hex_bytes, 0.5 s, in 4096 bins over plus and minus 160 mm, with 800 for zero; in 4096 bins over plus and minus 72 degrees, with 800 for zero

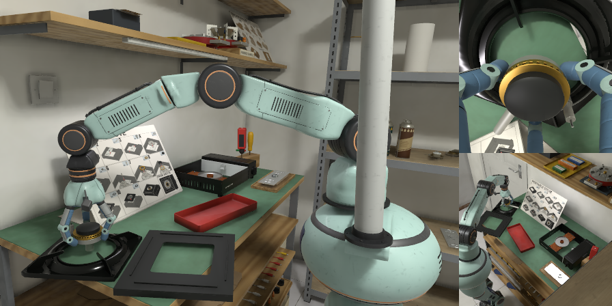R -344 386 725, 1 100 2, -100 1 4, 61, tips 0 -40 146, 31 19 146, -34 19 146. Base. Camera 443, 1 22 98, 100 -4 0

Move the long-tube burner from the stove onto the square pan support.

82D81B8908008008009C08006CC85A9558CA8916938ED88F800800800
